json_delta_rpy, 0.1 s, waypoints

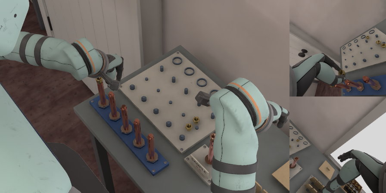R 449 -130 269, 0 0 -100, 100 0 0, 81, tips 13 -10 103, 18 89 104, 3 90 105. L 361 251 143, 1 0 -100, -89 -46 -1, 6, tips 14 -26 105, 13 -51 106, 5 -37 56. Base. Camera 2 -404 998, 35 52 -78, 79 -61 -4

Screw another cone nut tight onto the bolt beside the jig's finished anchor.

{"right": {"position": {"x": -0.3, "y": 0.1, "z": -0.1}, "thumb": {"thumb_x": -0.1, "thumb_y": 0.0, "thumb_z": 0.0}}, "left": {"position": {"x": -15.2, "y": 6.5, "z": -4.0}, "rotation": {"roll": 0.0, "pitch": 0.3, "yaw": 2.6}, "grip": 0.00, "thumb": {"thumb_x": 0.8, "thumb_y": -6.2, "thumb_z": -1.4}, "index": {"index_x": 0.7, "index_y": 6.2, "index_z": -2.1}, "middle": {"middle_x": 0.0, "middle_y": 0.0, "middle_z": -0.2}}, "base": {"forward": 0.3, "left": -0.7, "turn_left": 0.0}}
